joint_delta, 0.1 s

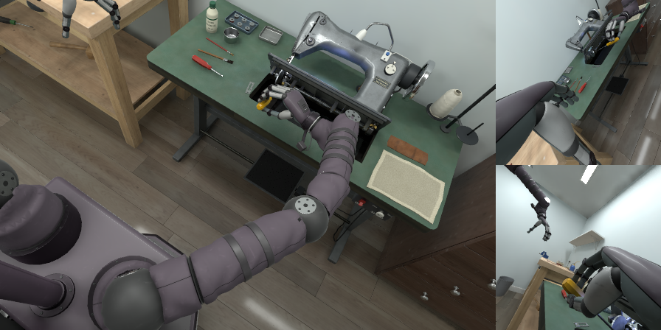R joints 33 74 53 48 23 74 -93, 712 -100 886, 0 83 -55, 21 54 81, 16, tips 14 25 140, 21 56 140, 4 55 140, -12 52 136, -27 53 121. L joints 29 1 15 103 10 45 -53, 519 378 1024, 0 0 -100, -88 48 0, 114, tips 15 25 137, 21 -109 140, 4 -110 141, -13 -110 136, -28 -109 119. Torso joints 458. Camera 80 -315 1646, 47 16 -87, 53 -84 14

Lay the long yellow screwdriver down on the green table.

R496509504482500510505485t499532489i499484493m501489494r501496498l500500500 Lt500500501i500500500m500500500r500500500l500498499
